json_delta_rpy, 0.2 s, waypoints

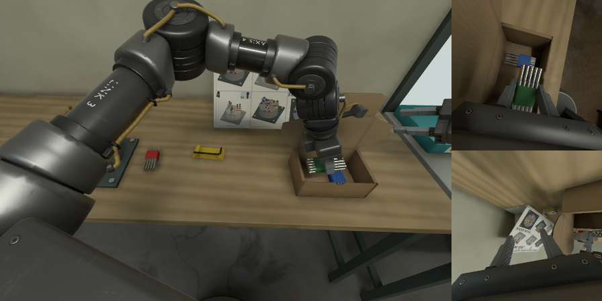R 737 -271 162, 36 79 -50, -91 19 -36, 53. L 547 -93 109, 14 -38 -91, -94 -34 0, 41. Base. Head 22 47. Camera 125 28 528, 63 25 -73, 37 -93 0

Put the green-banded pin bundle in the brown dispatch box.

{"right": {"position": {"x": -0.1, "y": 0.7, "z": 0.4}, "rotation": {"roll": -0.1, "pitch": 0.1, "yaw": -0.1}}, "left": {"position": {"x": 2.7, "y": 1.6, "z": -6.1}, "rotation": {"roll": 1.4, "pitch": 0.6, "yaw": 0.0}, "grip": 0.29}}
